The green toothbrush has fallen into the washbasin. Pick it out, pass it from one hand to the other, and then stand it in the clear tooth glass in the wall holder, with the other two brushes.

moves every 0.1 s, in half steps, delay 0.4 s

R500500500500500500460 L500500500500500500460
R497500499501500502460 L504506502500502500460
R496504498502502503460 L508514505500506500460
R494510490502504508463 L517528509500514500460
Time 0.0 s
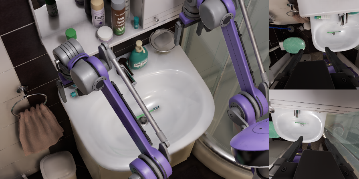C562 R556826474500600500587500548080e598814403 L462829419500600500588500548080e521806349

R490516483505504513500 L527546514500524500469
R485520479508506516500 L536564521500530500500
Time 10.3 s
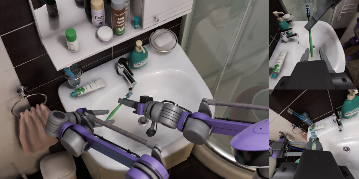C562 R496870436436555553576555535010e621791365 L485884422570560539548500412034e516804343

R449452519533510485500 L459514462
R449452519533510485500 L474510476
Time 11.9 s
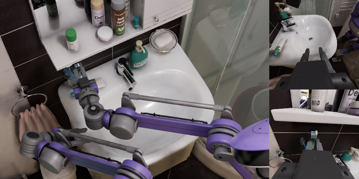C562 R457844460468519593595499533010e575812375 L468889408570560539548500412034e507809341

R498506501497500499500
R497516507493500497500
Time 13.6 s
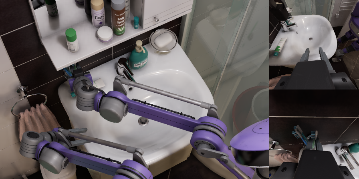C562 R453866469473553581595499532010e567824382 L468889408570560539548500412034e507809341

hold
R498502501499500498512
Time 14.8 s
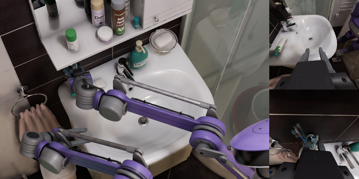C562 R453867469473555579595499532022e567824382 L468889408570560539548500412034e507809341

R525486429500500500540
R525492425500500500540
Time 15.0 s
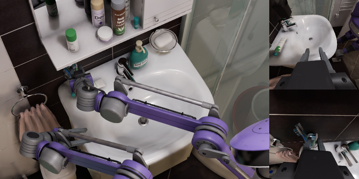C562 R454865466474555579595499532022e568822381 L468889408570560539548500412034e507809341

R524494432500500500540
R518496445500500500540
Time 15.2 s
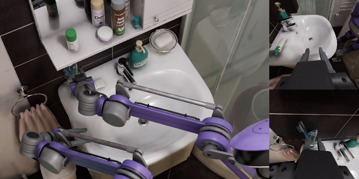C562 R456863460473555579595499532022e571818379 L468889408570560539548500412034e507809341

R512498462500500500530
R508500481
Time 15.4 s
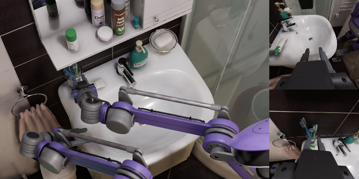C562 R460862450473555579595499533036e576811375 L468889408570560539548500412034e507809341

hold
R500500500
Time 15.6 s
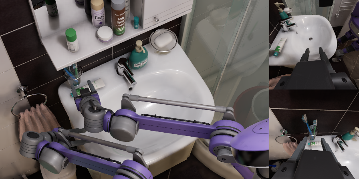C562 R462861444473554579594499533065e579809372 L468889408570560539548500412034e507809341

hold
hold
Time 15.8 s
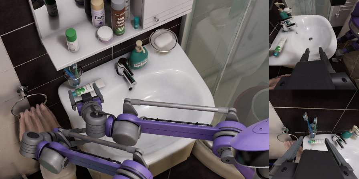C562 R463861441473554579594499533080e580807372 L468889408570560539548500412034e507809341

hold
hold
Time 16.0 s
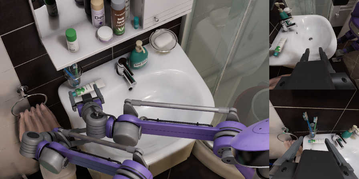C562 R463861441473554579594499533080e580807372 L468889408570560539548500412034e507809341

hold
hold
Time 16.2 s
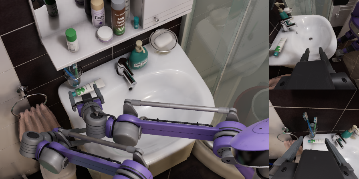C562 R463861441473555579594499533080e580808372 L468889408570560539548500412034e507809341

hold
hold
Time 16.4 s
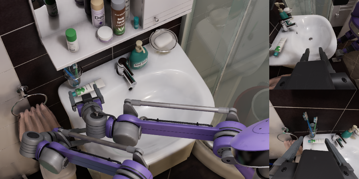C562 R463861441473555579594499533080e580808372 L468889408570560539548500412034e507809341

hold
hold
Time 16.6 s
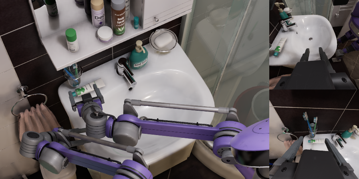C562 R463861441473555579594499533080e580808372 L468889408570560539548500412034e507809341

done
